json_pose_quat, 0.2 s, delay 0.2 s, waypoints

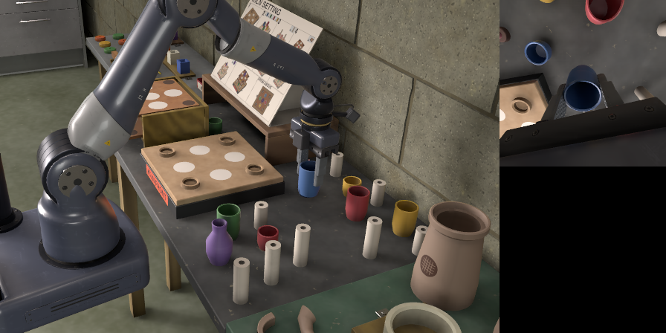R 552 -84 109, -1 0 -100, 0 -100 0, 49. Base. Camera -187 -949 760, 48 72 -49, 84 -54 3
{"arm": {"position": [0.552, -0.084, 0.109], "rotation": [0.001, -1.000, 0.000, 0.003], "gripper": 0.049}, "base": [0.000, 0.000, 0.000]}

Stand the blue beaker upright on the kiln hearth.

{"arm": {"position": [0.524, 0.003, 0.137], "rotation": [0.000, -1.000, 0.000, 0.000], "gripper": 0.043}}
